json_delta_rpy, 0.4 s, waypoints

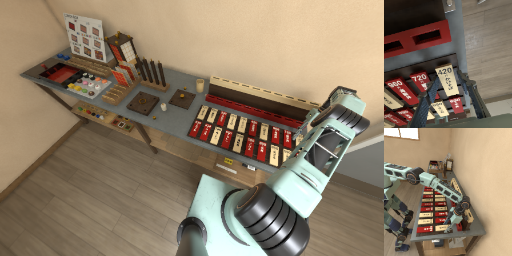R 559 -310 34, -34 0 -94, 1 -100 0, 55. Base. Camera -16 161 718, 49 20 -85, 38 -92 0

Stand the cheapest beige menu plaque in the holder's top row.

{"arm": {"position": {"x": -0.1, "y": 0.1, "z": 0.2}, "rotation": {"roll": 0.0, "pitch": -0.1, "yaw": 0.0}, "grip": 0.11}, "base": {"forward": 0.0, "left": -0.1, "turn_left": 0.0}}
